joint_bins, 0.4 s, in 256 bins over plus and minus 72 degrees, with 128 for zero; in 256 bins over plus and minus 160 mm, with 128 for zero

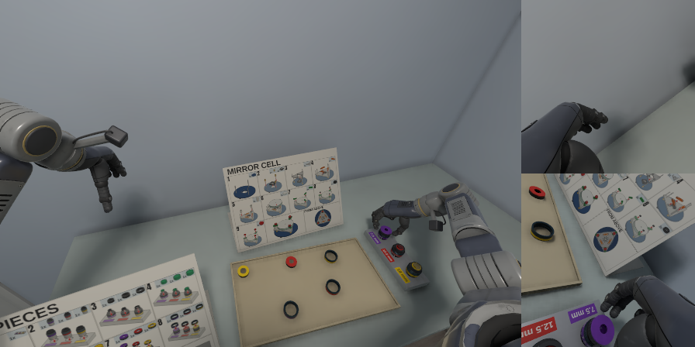R joints 60 65 -52 18 86 -77 -95, 496 -567 65, 0 1 -100, 76 65 1, 43, tips 15 18 124, 24 76 126, 6 76 126, -10 40 66, -22 39 60. L joints 39 77 -52 92 51 -98 34, 567 209 365, 0 0 -100, -100 0 0, 96, tips 15 12 123, 21 -106 124, 4 -106 125, -13 -107 122, -28 -104 102. Torso joints 683. Base. Camera 118 -22 716, 75 -19 -63, -24 -97 0

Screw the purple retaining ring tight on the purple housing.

128 128 128 128 128 128 128 88 128 132 128 127 123 128 128 123 128 128 128 128 128 128 128 128 128 128 128 128 128 128 255 128 128 128 128 128 128 128 128 128 128 128 128 128 128 128 128 128 128 128
